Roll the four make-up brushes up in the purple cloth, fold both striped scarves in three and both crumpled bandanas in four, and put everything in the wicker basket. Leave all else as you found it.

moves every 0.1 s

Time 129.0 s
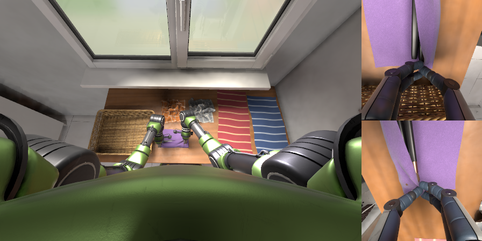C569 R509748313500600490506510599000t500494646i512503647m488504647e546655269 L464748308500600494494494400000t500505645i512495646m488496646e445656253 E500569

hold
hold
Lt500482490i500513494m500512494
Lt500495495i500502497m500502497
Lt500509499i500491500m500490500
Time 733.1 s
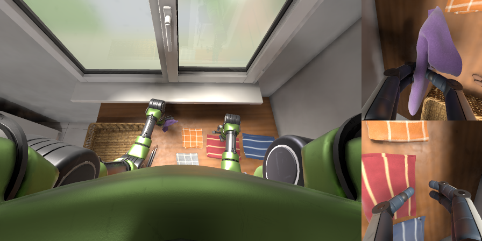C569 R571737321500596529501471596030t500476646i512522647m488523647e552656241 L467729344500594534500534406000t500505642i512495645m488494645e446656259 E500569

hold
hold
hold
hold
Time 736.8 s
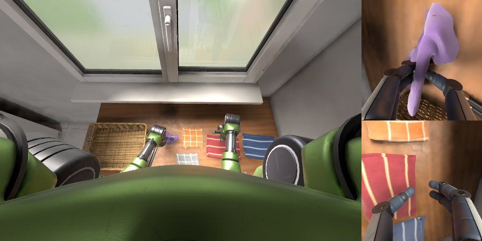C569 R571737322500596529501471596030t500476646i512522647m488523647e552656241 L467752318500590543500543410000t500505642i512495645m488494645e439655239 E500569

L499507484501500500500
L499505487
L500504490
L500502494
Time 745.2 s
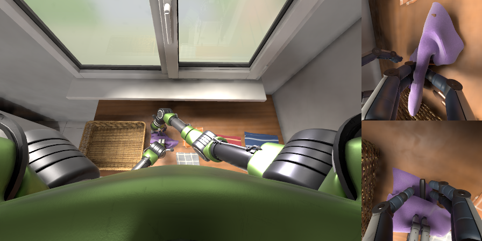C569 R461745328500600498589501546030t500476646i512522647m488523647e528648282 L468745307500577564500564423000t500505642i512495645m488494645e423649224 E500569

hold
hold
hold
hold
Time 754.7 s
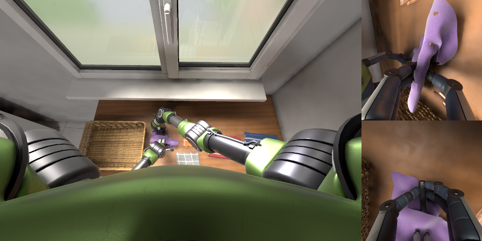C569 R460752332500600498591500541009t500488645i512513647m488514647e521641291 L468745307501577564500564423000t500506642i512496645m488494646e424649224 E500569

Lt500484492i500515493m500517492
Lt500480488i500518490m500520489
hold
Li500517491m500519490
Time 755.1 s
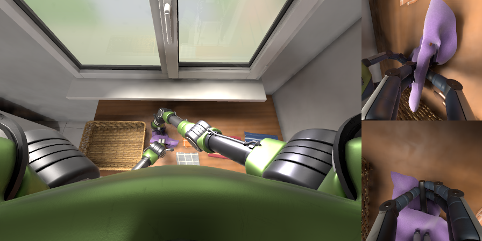C569 R460752332500600499591500541009t500488645i512513647m488514647e521641291 L468745307501577564500564423000t500506643i512496645m488494646e424649224 E500569

hold
hold
hold
hold
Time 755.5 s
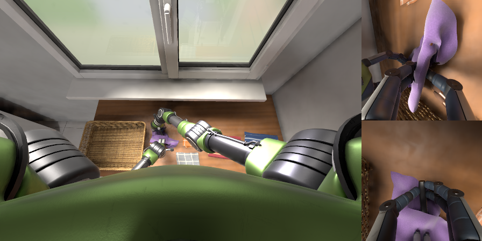C569 R460752332500600498591500541009t500488645i512513647m488514647e521641291 L468745307501577564500564423000t500506643i512496645m488494646e424649224 E500569

hold
hold
hold
hold
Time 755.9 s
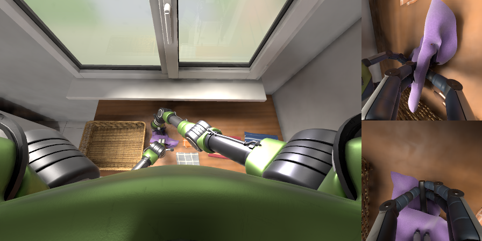C569 R460752332500600498591500541009t500488645i512513647m488514647e521641291 L468745307501577564500564423000t500506643i512496645m488494646e424649224 E500569

hold
hold
hold
hold
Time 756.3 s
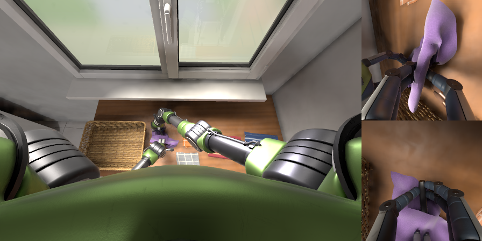C569 R460752332500600498591500541009t500488645i512513647m488514647e521641291 L468745307501577564500564423000t500506643i512496645m488494646e424649224 E500569

hold
hold
hold
hold
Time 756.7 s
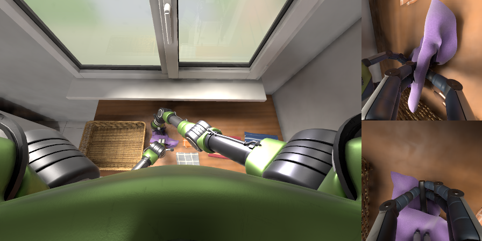C569 R460752332500600498591500541009t500488645i512513647m488514647e521641291 L468745307501577564500564423000t500506643i512496645m488494646e424649224 E500569

hold
hold
hold
hold
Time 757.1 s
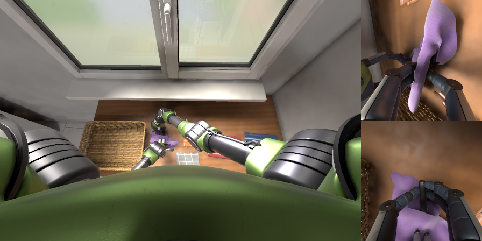C569 R460752332500600498591500541009t500488645i512513647m488514647e521641291 L468745307501577564500564423000t500506643i512496645m488494646e424649224 E500569

hold
hold
hold
hold
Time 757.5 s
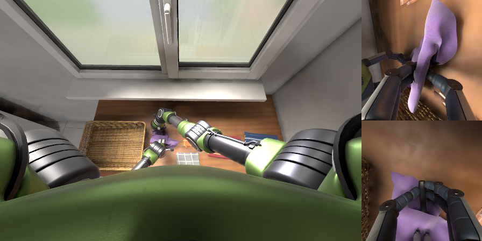C569 R460752332500600498591500541009t500488645i512513647m488514647e521641291 L468745307501577564500564423000t500506643i512496645m488494646e424649224 E500569

hold
hold
hold
hold
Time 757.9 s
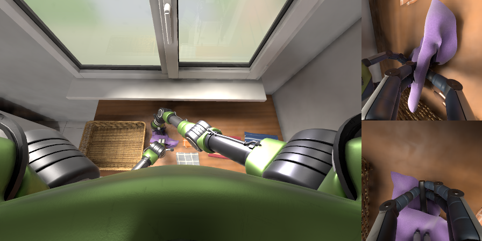C569 R460752332500600498591500541009t500488645i512513647m488514647e521641291 L468745307501577564500564423000t500506643i512496645m488494646e424649224 E500569

hold
hold
hold
hold
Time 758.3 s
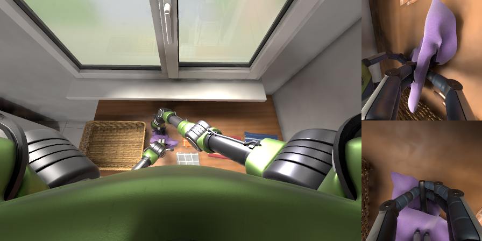C569 R460752332500600498591500541009t500488645i512513647m488514647e521641291 L468745307501577564500564423000t500506643i512496645m488494646e424649224 E500569

hold
hold
hold
hold
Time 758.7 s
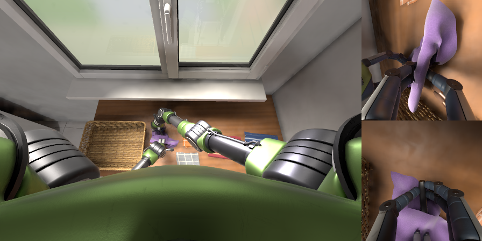C569 R460752332500600498591500541009t500488645i512513647m488514647e521641291 L468745307501577564500564423000t500506643i512496645m488494646e424649224 E500569

hold
hold
R501499500
L501499498
R500499501 L502499497
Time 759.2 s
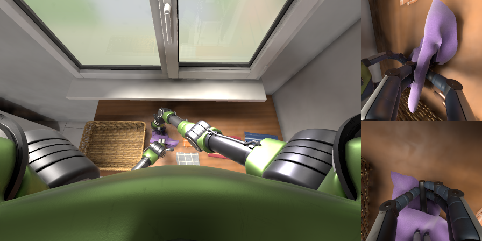C569 R460752332500600498591500541009t500488645i512513647m488514647e521641291 L468745307501577564500564423000t500506643i512496645m488494646e424649224 E500569

R500499502 L502499495
R500499503500501501500 L502499494
R499498504 L502499493
R499498505 L503499493
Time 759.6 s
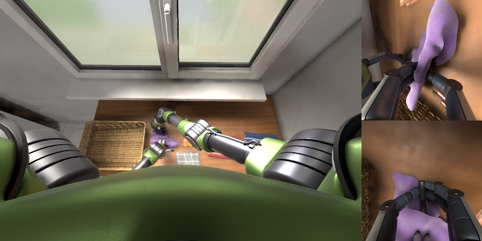C569 R460752333500600498591501540009t500488645i512513647m488514647e521640292 L468745306501577564500564423000t500506643i512496645m488494646e423649224 E500569

R501499499500500500500 L500499500
hold
hold
hold
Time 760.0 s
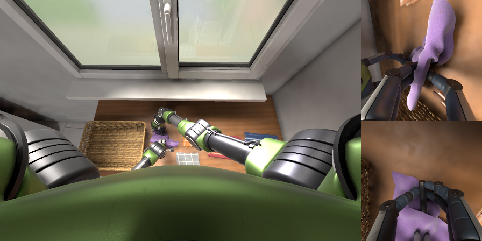C569 R460752333500600497591501540009t500488645i512513647m488514647e521641292 L468745307501577564500564423000t500506643i512496645m488494646e423649224 E500569

L501499498
hold
hold
hold
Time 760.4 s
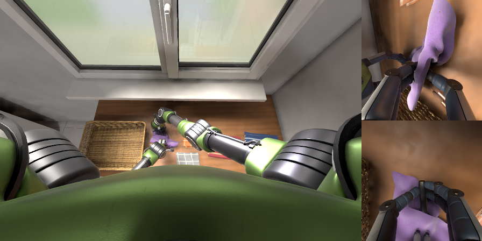C569 R460752332500600497591501540009t500488645i512513647m488514647e521641292 L468745307501577564500564423000t500506643i512496645m488494646e423649224 E500569

hold
hold
hold
hold
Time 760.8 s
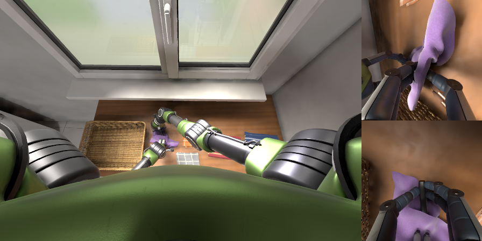C569 R460752332500600497591501540009t500488645i512513647m488514647e521641292 L468745307501577564500564423000t500506643i512496645m488494646e423649224 E500569

hold
hold
hold
hold
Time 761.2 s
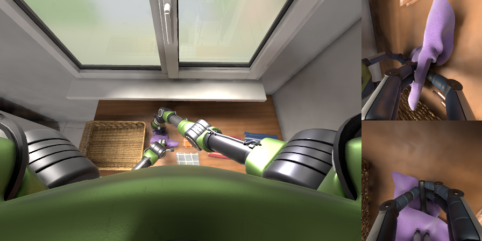C569 R460752332500600497591501540009t500488645i512513647m488514647e521641292 L468745307501577564500564423000t500506643i512496645m488494646e423649224 E500569

hold
hold
hold
hold
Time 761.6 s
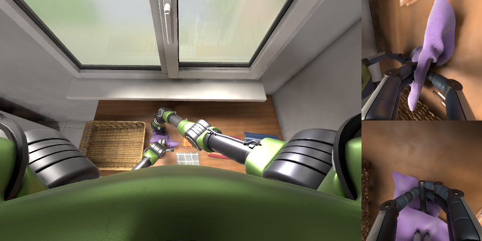C569 R460752332500600497591501540009t500488645i512513647m488514647e521641292 L468745307501577564500564423000t500506643i512496645m488494646e423649224 E500569

hold
hold
hold
hold
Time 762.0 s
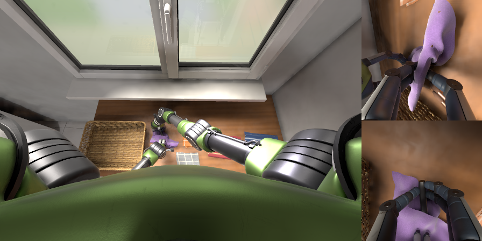C569 R460752332500600497591501540009t500488645i512513647m488514647e521641292 L468745307501577564500564423000t500506643i512496645m488494646e423649224 E500569

hold
hold
hold
hold
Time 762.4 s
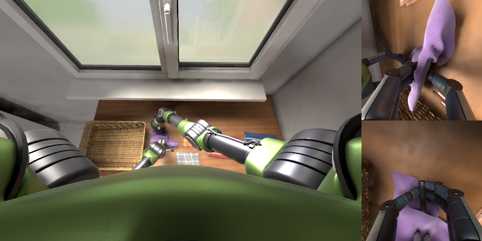C569 R460752332500600497591501540009t500488645i512513647m488514647e521641292 L468745307501577564500564423000t500506643i512496645m488494646e423649224 E500569

hold
hold
hold
hold
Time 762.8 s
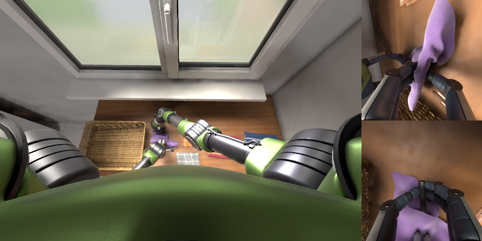C569 R460752332500600497591501540009t500488645i512513647m488514647e521641292 L468745307501577564500564423000t500506643i512496645m488494646e423649224 E500569

hold
hold
hold
hold
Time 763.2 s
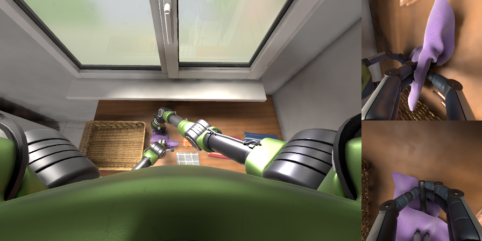C569 R460752332500600497591501540009t500488645i512513647m488514647e521641292 L468745307501577564500564423000t500506643i512496645m488494646e423649224 E500569

hold
hold
hold
hold
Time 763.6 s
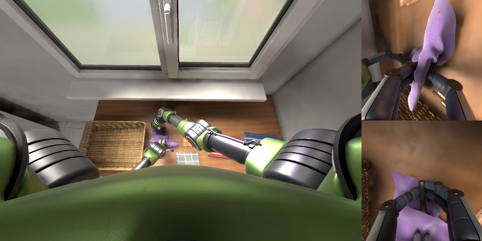C569 R460752332500600497591501540009t500488645i512513647m488514647e521641292 L468745307501577564500564423000t500506643i512496645m488494646e423649224 E500569

hold
hold
hold
hold
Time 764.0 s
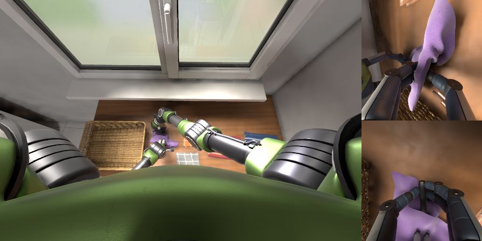C569 R460752332500600497591501540009t500488645i512513647m488514647e521641292 L468745307501577564500564423000t500506643i512496645m488494646e423649224 E500569

hold
hold
hold
hold
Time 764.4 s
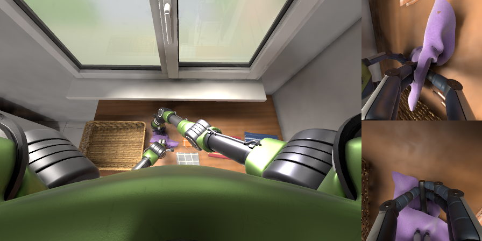C569 R460752332500600497591501540009t500488645i512513647m488514647e521641292 L468745307501577564500564423000t500506643i512496645m488494646e423649224 E500569

hold
hold
hold
R501498500
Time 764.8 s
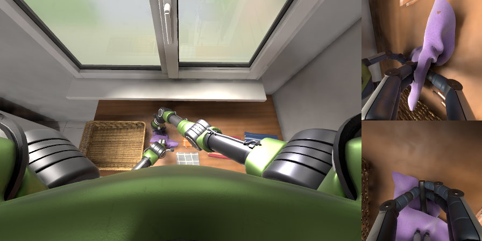C569 R460752332500600497591501540009t500488645i512513647m488514647e521641292 L468745307501577564500564423000t500506643i512496645m488494646e423649224 E500569

R501496500501501500500
R501495499
R501494498
R501493498
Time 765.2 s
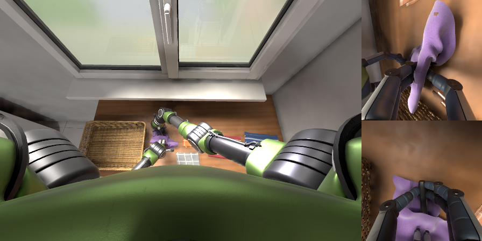C569 R460750332500600498592501540009t500488645i512513647m488514647e523643289 L468745306500577564500564423000t500506642i512496645m488494646e423649224 E500569

R501492498
R502492498501500500500
R502492498
R501493498
